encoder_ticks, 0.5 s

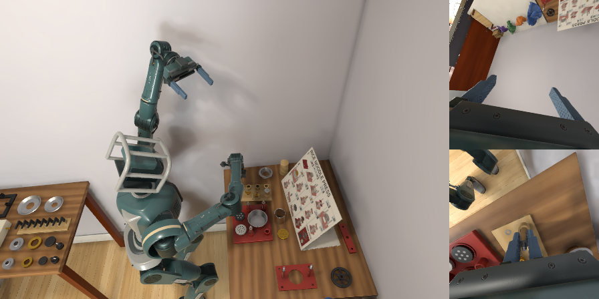R joints 89 -8 -102 60 -85 79 -78, 486 99 845, 1 0 -100, 57 82 0, 15. L joints 165 -12 128 24 113 106 155, 346 19 1596, 33 -86 -39, 91 40 -10, 110. Torso joints 341. Base. Camera 174 -845 2212, 18 65 -73, 92 -37 -10
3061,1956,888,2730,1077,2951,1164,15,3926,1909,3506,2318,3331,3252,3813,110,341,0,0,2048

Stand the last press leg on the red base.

3124,1978,929,2762,1111,3006,1169,0,3927,1909,3506,2319,3331,3252,3813,110,341,0,0,2048
